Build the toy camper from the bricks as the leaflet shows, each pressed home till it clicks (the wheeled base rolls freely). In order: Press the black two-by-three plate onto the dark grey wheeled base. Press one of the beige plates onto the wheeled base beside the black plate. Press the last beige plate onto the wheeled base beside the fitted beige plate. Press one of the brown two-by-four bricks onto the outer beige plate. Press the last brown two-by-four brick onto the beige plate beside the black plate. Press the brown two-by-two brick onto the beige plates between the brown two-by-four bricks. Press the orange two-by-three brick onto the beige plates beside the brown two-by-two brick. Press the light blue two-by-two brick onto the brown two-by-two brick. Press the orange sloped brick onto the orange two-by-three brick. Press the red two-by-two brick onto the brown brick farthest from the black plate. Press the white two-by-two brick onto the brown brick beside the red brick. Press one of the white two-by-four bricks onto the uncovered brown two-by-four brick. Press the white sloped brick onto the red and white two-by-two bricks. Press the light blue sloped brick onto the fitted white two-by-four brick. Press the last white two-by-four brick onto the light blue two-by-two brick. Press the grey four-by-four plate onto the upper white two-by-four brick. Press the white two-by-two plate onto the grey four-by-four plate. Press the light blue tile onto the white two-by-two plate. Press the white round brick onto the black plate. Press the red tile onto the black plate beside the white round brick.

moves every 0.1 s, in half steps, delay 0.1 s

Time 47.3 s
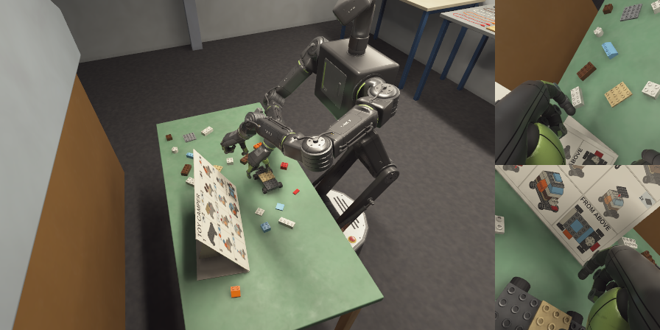C544 R501744485500600500409501459046t515506622i515588622m506544574r491540565l478539560e524701572 L476708484500600500594500467040t515491615i515415617m507456574r490460566l479461560e545650415

R499528504e501502506
R500528502e505504503
R504526501t501499500
R503534505t501499500
Rt500499500
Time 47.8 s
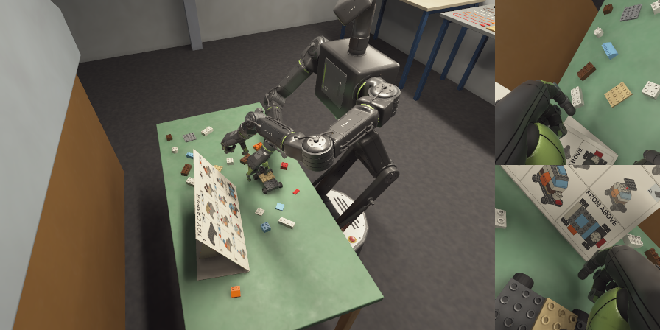C544 R501747484501600500409501458045t514506621i515588622m506544574r491540565l478539560e524701572 L476708484500600500594500467040t515491615i515415617m507456574r490460566l479461560e545650415

hold
R502520508
R504510507t502500501
R504502507
R503496505t502501500
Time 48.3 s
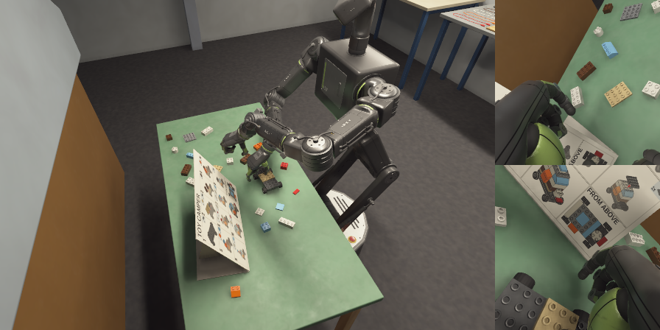C544 R500747485502600501409502459045t514506621i515588622m506544574r491540565l478539560e524701572 L475708484500600500594500467040t515491615i515415617m507456574r490460566l479461560e545650415

R503494503
R504492501
R504492501t500499500
R502490501
R500484502t500499501
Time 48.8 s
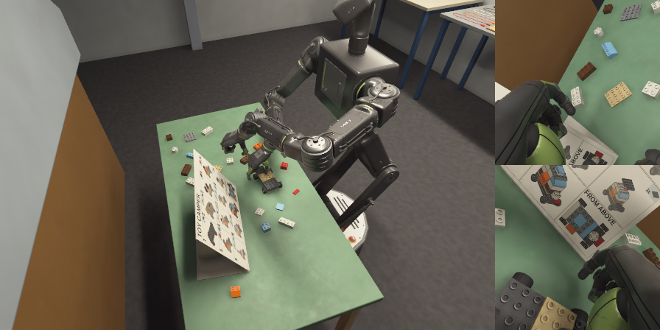C544 R501745485500600500409501459045t515506621i515588622m506544574r491540565l478539560e524701572 L476708484500600500594500467040t515491615i515415617m507456574r490460566l479461560e545650415

R500480500
R502484500t499500500
Rt499500500
hold
hold
R501472504t502498502i500501502 L502462501
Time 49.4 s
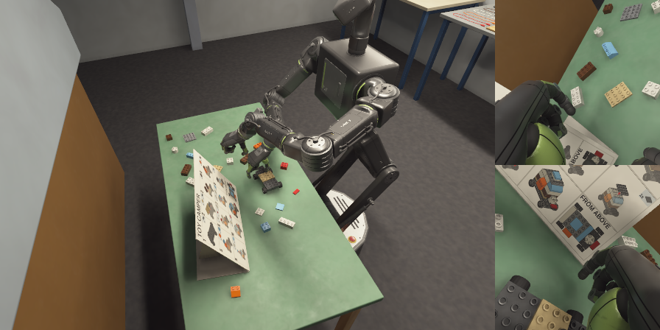C544 R501743485500600500409500459045t514506622i515588622m506544574r491540565l478539560e524700572 L476708484500600500594500467040t515491615i515415617m507456574r490460566l479461560e545650415

R501450512500496500500 L502426501
R501458545500484500500t501499501e480476552 L502414501e497450497
R497482581500470500500e484468603 L502428501
R475500599500458500500e488452628 L500456502
R449510597500452500500e492436626
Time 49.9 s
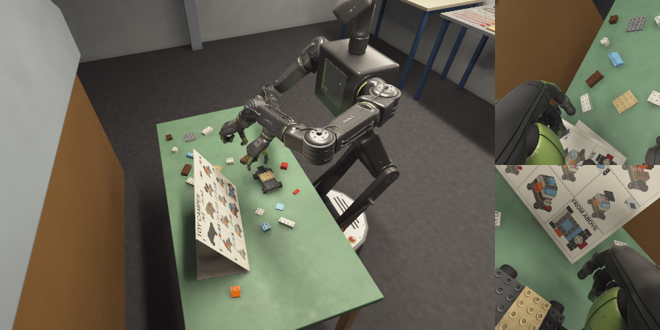C544 R498736500500600501419500441048t515504623i515589624m506544574r491540565l479539560e520693591 L476691484500600500594500467040t515491615i515415617m507456574r490460566l479461560e545640414

R422512577500450500500 L500496502500502500500
R400510553500454500500
R388508529500460498500
R381504510500464500500
R380502498500468500500
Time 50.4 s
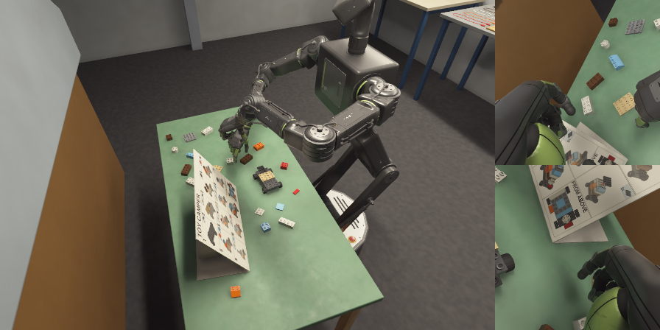C544 R471739512500600501450501414048t515504623i515589624m506544574r491540565l479539560e513677602 L475690485500600500594500466040t515491615i515415617m507456574r490460566l479461560e545640414

R385504491500472500500
R400510487499476502500
R419520487499482502500
R453532493500490502500 L504498499
R485536496500496502500
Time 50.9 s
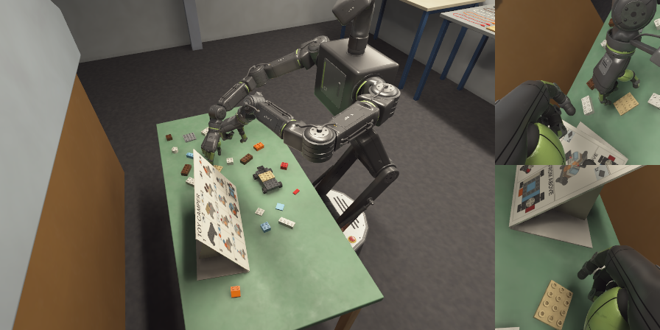C544 R447743510500600500466500406048t515504623i515589624m506544574r491540565l478539560e505676583 L475690484500600500594500466040t515491615i515415617m507456574r490460566l479461560e545640414

R500526500
hold
hold
hold
R515520494
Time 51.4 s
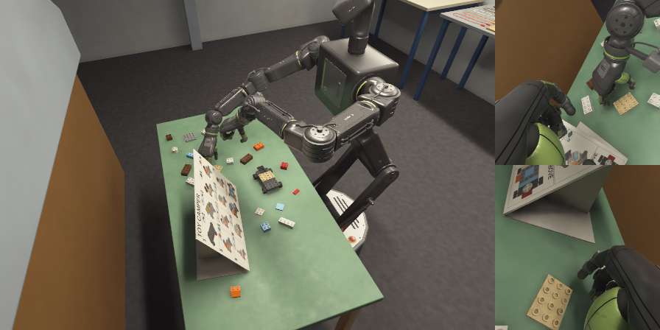C544 R446748510499600500467500405048t515504623i515589624m506544574r491540565l479539560e506677581 L476690484500600500594500466040t515491615i515415617m507456574r490460566l479461560e545640414

R526540489500498498500
R522546490
R511538495500500500500
R506522499
R507514502
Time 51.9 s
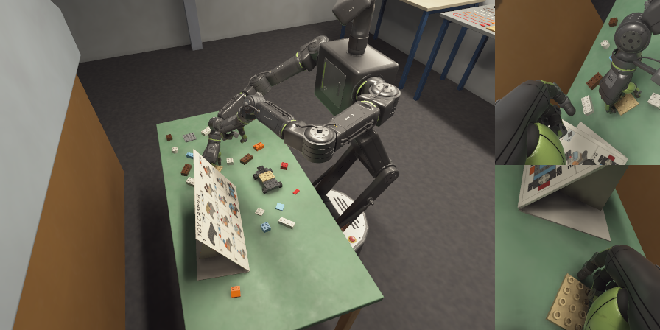C544 R449756508500600500468500405049t515503623i515589624m506544574r491540565l479539560e508682577 L476690484500600500594500466040t515491615i515415617m507456574r490460566l479461560e545640414

Rt500502500
hold
Rt500503498i500497495
Rt500506493i500495492
Rt500506493i500496492
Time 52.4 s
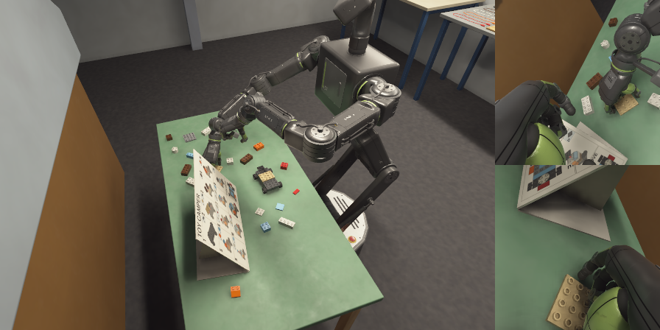C544 R449756508500600501468501405047t515503622i515586621m506544574r491540565l479539560e508682577 L476690484500600500594500466040t515491615i515415617m507456574r490460566l479461560e545640414

Rt500507492i500496492
R504504499t501507491i501496492
Rt500504498i500498501
Rt500505502i500496504m500500498r499500499l500500499
Rm500500497r499500497l501500497
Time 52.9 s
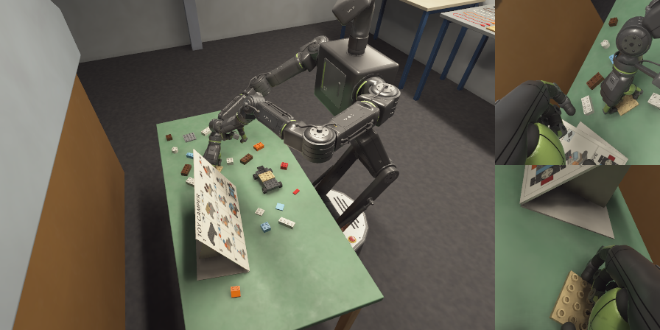C544 R450758508500600500468500405036t515511612i515582613m506544574r491540565l478539560e509682577 L475690484500600500594500466040t515491615i515415617m507456574r490460566l479461560e545640414

Rt500506498i501494497m500500497r500500497
R502500501m500500497
R502496501r500501498l500501498
R504484501t500506499m500500498
R504476501
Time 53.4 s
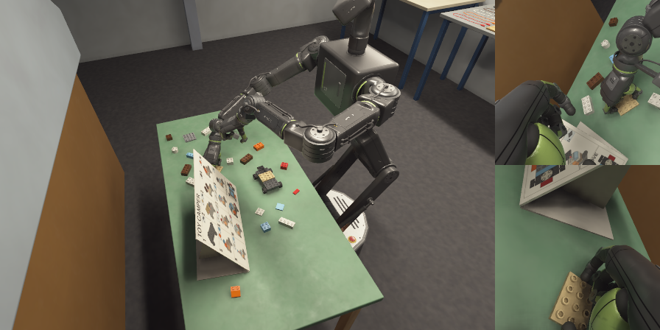C544 R450757508500600500468500405035t515512612i515581612m506544570r490541562l479540556e508682578 L475691484500600500594500466040t515491615i515415617m507456574r490460566l479461560e545640414

R502482501t501508499i501492499m500500497r500501498l500500498
hold
Rt501510498i501491498m500500497r500501498l500501498
hold
Rt500511498i501489497m500501498r500501498l500501498
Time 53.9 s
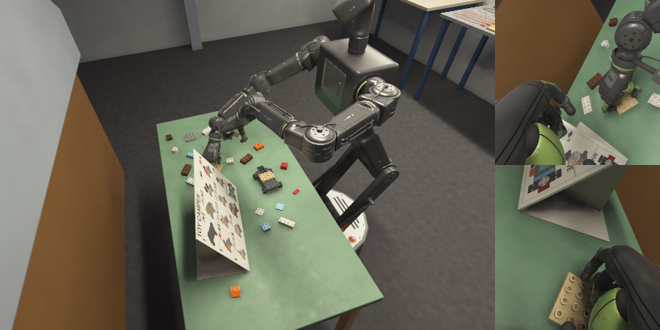C544 R450755508500600500468500405035t516512612i515581612m506544566r490542559l478541553e508681579 L476690484500600500594500466040t515491615i515415617m507456574r490460566l479461560e545640414

hold
R504496499
Rm500500499r500500498
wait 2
R508470500
R519448502500504500500
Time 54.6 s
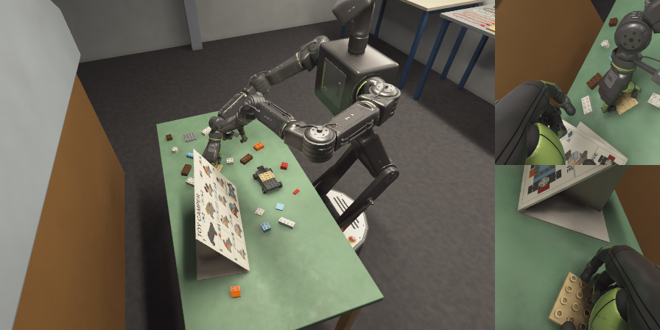C544 R450753508500600500468500405036t516512612i515581612m506545563r490543556l478541551e508680580 L475691484500600500594500466040t515491615i515415617m507456574r490460566l479461560e545640414

R549448507500510500500e497474563
R584462508500516498500e508480576
R611476506500522498500e522496573
R624486501499526496500e533514560
R628486492497528497500
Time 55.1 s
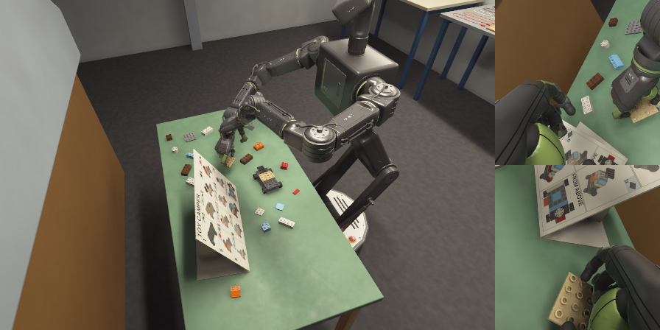C544 R477743509501600500451500413036t516512612i515581612m506545563r490543556l478541551e512678599 L476690485500600500594500466040t515491615i515415617m507456574r490460566l479461560e545640414

R623484482497530497500
R620484469497534497500
R612484454497536497500
R602482436497538497500
R590480420497540497500
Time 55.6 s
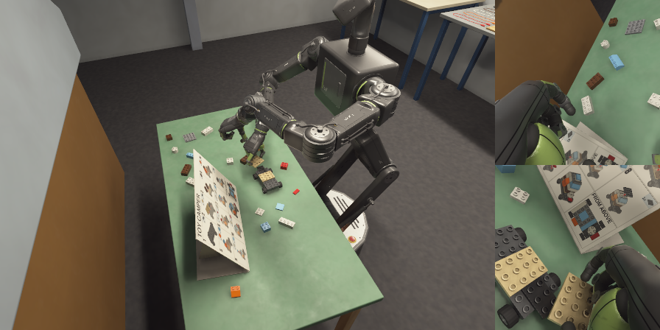C544 R507739497503600496425500434036t516512612i515581612m506545563r490543556l478541551e522693596 L476690485500600500594500466040t515491615i515415617m507456574r490460566l479461560e545640414

R571480402497542497500e521560375
R552484395498538499500e522544361
R533500406498530499500e524530381
R518518430498522499500e525518416
R507536463500512500500e519512460
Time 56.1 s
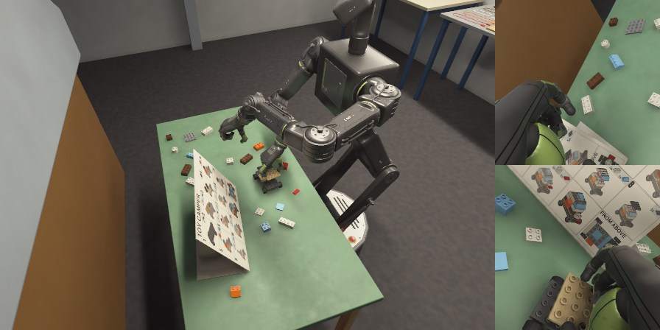C544 R517739475504600493409501458036t516512612i515581612m506545563r490543556l478541551e529704565 L476691484500600500594500466040t515491615i515415617m507456574r490460566l479461560e545640414

R503544489
R500530502
R501510504
hold
hold
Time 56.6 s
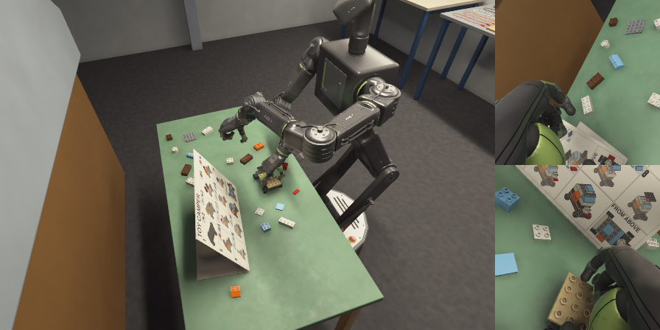C544 R517745474504600493409500459036t516512612i515581612m506545563r490543556l478541551e531705564 L476690484500600500594500466040t515491615i515415617m507456574r490460566l479461560e545640414

hold
hold
Rt499511498m500500499
R500498502
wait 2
R496506509493500498500
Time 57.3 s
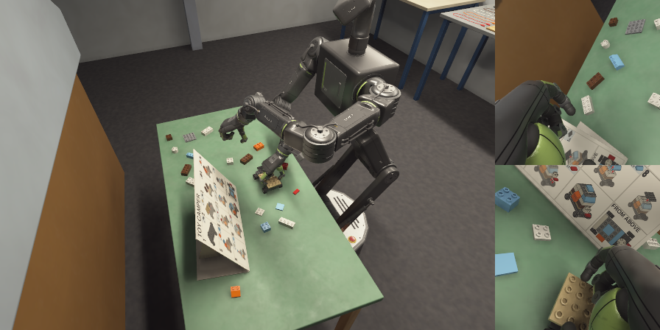C544 R517745474504600493409500459036t515512612i515581612m506545563r490543556l478541551e531705564 L476690484500600500594500466040t515491615i515415617m507456574r490460566l479461560e545640414

R492514518488498493500
R496512515
R499504506496500499500
R500504502
R500504502
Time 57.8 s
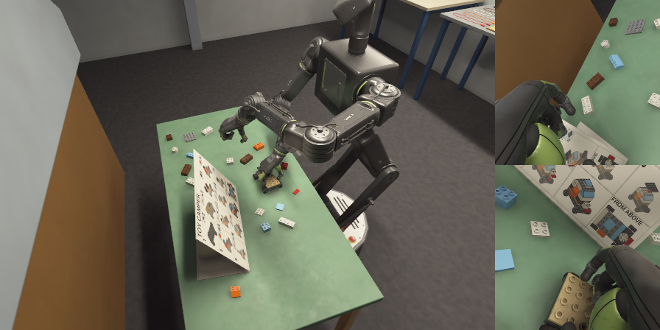C544 R516748476507599487409501458036t515512612i515581612m506545563r490543556l478541551e532706570 L476690484500600500594500466040t515491615i515415617m507456574r490460566l479461560e545640414

hold
hold
R500512500503500495500t500514498i502487497
R500522500505500488500t501518497i503483496
R499530502507500486500t500519496
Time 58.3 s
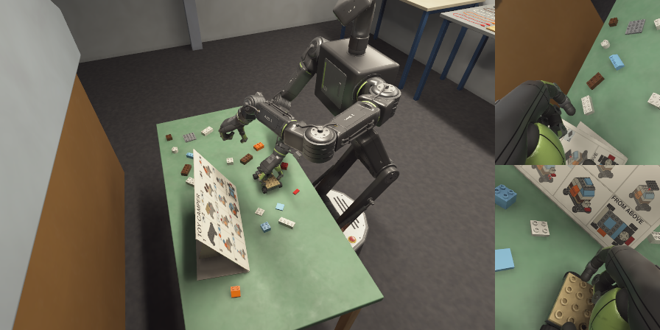C544 R516749476509599487409503458036t515511612i515580611m506545563r490543556l478541551e531706569 L476690484500600500594500466040t515491615i515415617m507456574r490460566l479461560e545640414

R499534504507500488500t501520496
R502534508504500499500i501484497
R502532510498500511500
R505530511497500513500
R505528511498502511500
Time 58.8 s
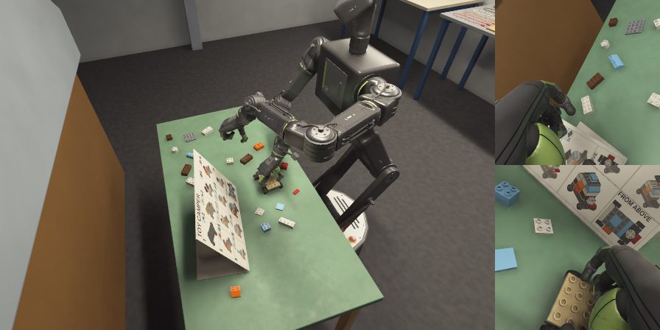C544 R516750475510599487409503458037t516510611i516580611m506545563r490543556l478541551e532706569 L476690484500600500594500466040t515491615i515415617m507456574r490460566l479461560e545640414

R500528508504502499500e500500502
R498528507509500487500t500518499i502484497
R499528506506500492500t500517499i501485498
R502526508503502503500
R504514509
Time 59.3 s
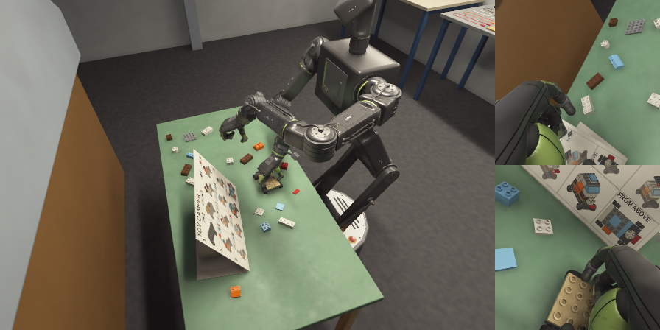C544 R516750475510599487409503458037t516510611i516580610m506545563r490543556l478541551e531706569 L476690484500600500594500466040t515491615i515415617m507456574r490460566l479461560e545640414

R502504510502502500500
R501502506
R503502503t501518496i502484496m500500501r499500500
Rt501520496
hold
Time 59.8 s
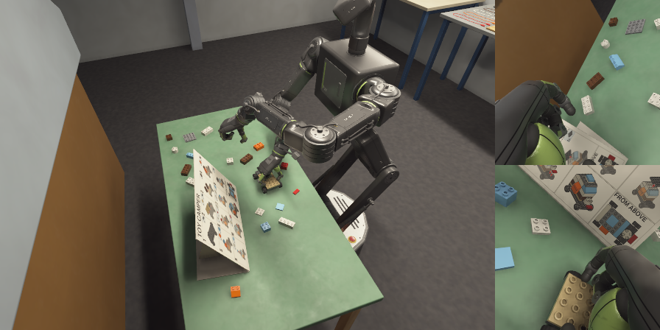C544 R515750476510599487409503458036t515511612i515580611m506545563r490543556l478541551e531706570 L475691484500600500594500466040t515491615i515415617m507456574r490460566l479461560e545640414

R504504501502500500500
Rt501515497i502487497
R502502501t500505499i500495499
Rt500499502i500501502
R503500503t500497505i500503506
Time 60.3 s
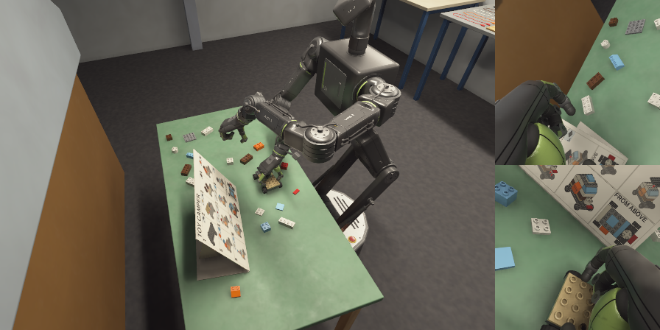C544 R515750476509599488409504458036t515511612i515580611m506545563r489543556l478541551e531706569 L476690484500600500594500466040t515491615i515415617m507456574r490460566l479461560e545640414

R503496503t500494508i500504508
R502472501t499491510i500507512m500499505r500500503l500499501
R502446500t501495508i501505510m500500506r500499504l501498506
R502436500t503499504i501504505m500500506r500498507e479486491
R502444501t502501501i500501500m500500505l501500502e479486491
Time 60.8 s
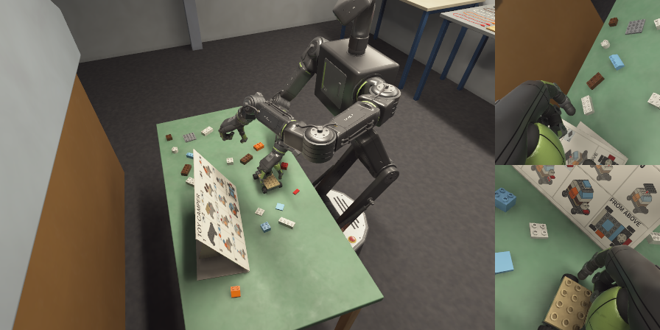C544 R516740476510599488409504458050t516502625i516591627m506544569r490541561l478539556e529704568 L476690484500600500594500466040t515491615i515415617m507456574r490460566l479461560e545640414

R502468501m500499504r500499504l500500502
R502488501t498500499m500499503
Rm500500502r500500502
Rl501500502
hold
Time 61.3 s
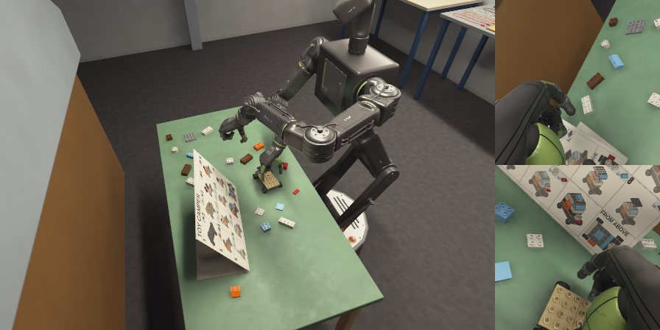C544 R516736476510599488409504458049t515503624i515591626m506544574r490540566l479539559e528703568 L476690484500600500594500466040t515491615i515415617m507456574r490460566l479461560e545640414

Rt500498500i501502500m500500504
Rt500493501i504507500m499504522
Rt500489500i506511500m499526543
Rt500488499i506511499m500552543
Ri505507498m501554524
Rt500496499m501532505
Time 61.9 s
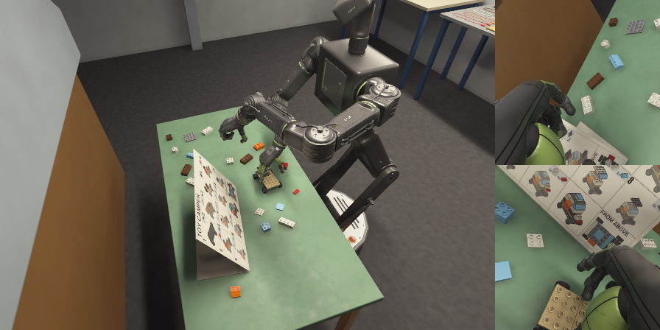C544 R516736476510599488409504458088t515490624i522604625m505582624r490540566l479539560e528703568 L476690484500600500594500466040t515491615i515415617m507456574r490460566l479461560e545640414

Rm501515500
hold
R499498504500496500500t500505501i500497500m500492500 L503498497
R490498517500480502500t500511502i500491500m500489500 L507498480500496500500
R479498532502460501500t500515501m500489500 L514498457500492500500
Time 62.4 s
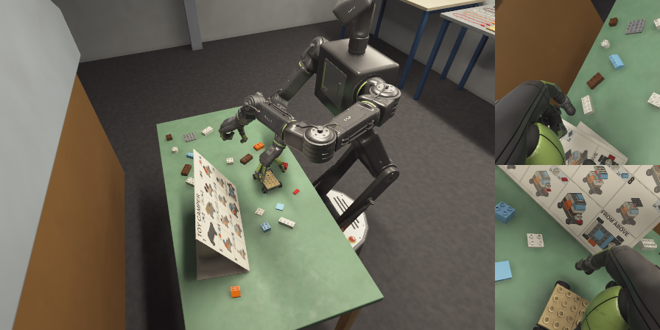C544 R515737478510599489412504453088t515493624i523596627m506597625r490540566l479539560e526702570 L476690482500600500595500467040t515491615i515415617m507456574r490460566l479461560e546640413

R469498549503442503500t500512500i500495498m500488500 L520498438500490500500
R463498558503428505500t500510500i500493499m500488500 L524498428500488500500
R460498565503420505500t500511500i500489500m500488500 L522498437500490500500
R459498568503418505500t500511500i500488500m500490500 L516498455498492500500
R460498563501424504500t500509500i500490500m500495500e459416559 L509498477
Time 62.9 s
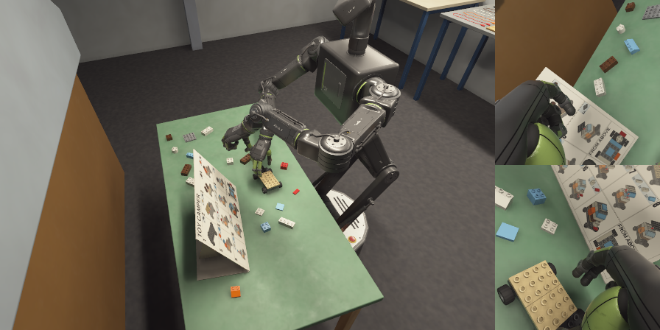C544 R506737492510600499453503412056t515511625i523583626m506580626r490540566l479539560e515686592 L481690467499600500597501476040t515491615i515415617m507456574r490460566l479461560e557641403

R463496560499428504500t500502500i500495500m500497500e463420542
R463496558499430504500t500502500i500497500e476440528
R463498558499432504500t500502499m500497499
R465498558497432505500t500502500m500499500
R463498560497426505500
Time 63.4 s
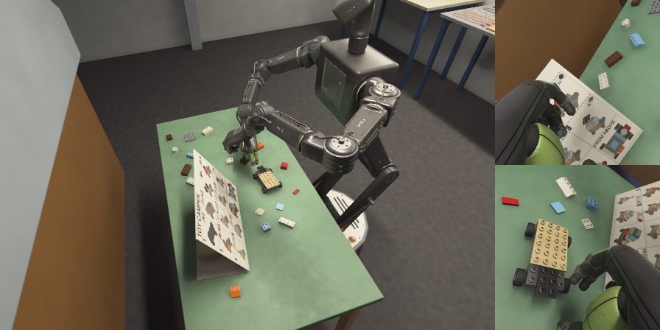C544 R495737508504600503518502402042t515518624i523575625m506575625r490540566l479539560e509673600 L481690465500600500597500477040t515491615i515415617m507456574r490460566l479461560e557641402

R462500563497422505500
R465506558497426503500
R474518545496442501500
R486534526498466500500
R496538509500486502500
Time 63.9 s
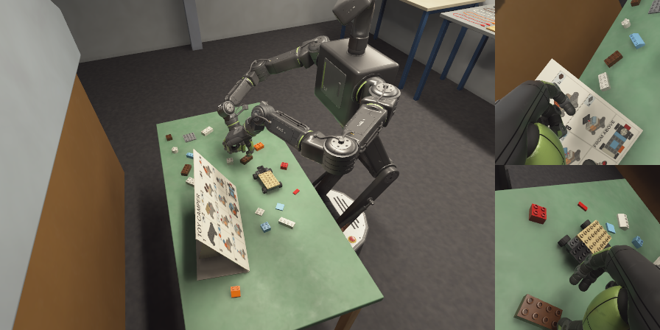C544 R485740522500600499571499429042t515518625i523575625m506575625r490540566l479539560e508673595 L481690465500600500597500477040t515491615i515415617m507456574r490460566l479461560e557641402

R501522504502496501500
hold
hold
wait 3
L502498501
hold
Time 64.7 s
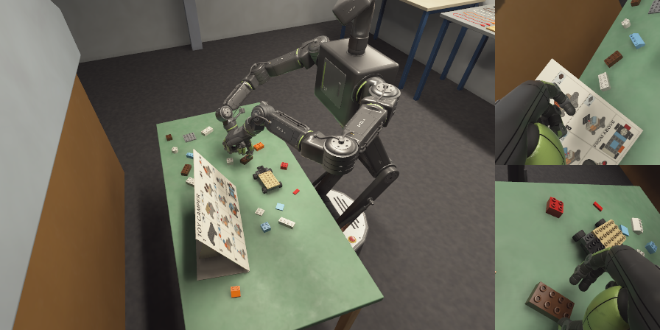C544 R485744523500600500573500432042t515518625i523575625m506575625r490540566l479539560e508675594 L481690465500600500597500477040t515491615i515415617m507456574r490460566l479461560e557641402

hold
R510518506
R517536512500502500500
R515542513
R508534506
R502520501
